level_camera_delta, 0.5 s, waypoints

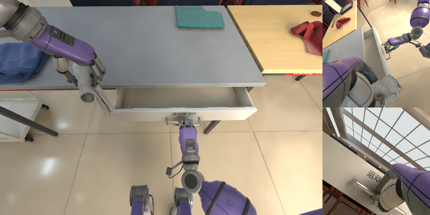R 89 524 220, -2 57 82, -1 -82 57, 0, tips 15 42 123, 21 49 125, 3 45 123, -12 50 120. L -208 274 238, -20 98 -5, -95 -21 -25, 26, tips 15 -25 124, 21 -66 125, 4 -67 125, -12 -62 122. Base. Head 0 60. Camera 1192, 0 87 50, 100 0 0

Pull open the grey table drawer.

R500498497500500500500t506537477i497477486m502491494r501495498 L501500500500500500499t500500500i500500499m500500500r500500500 B429499500 E500499
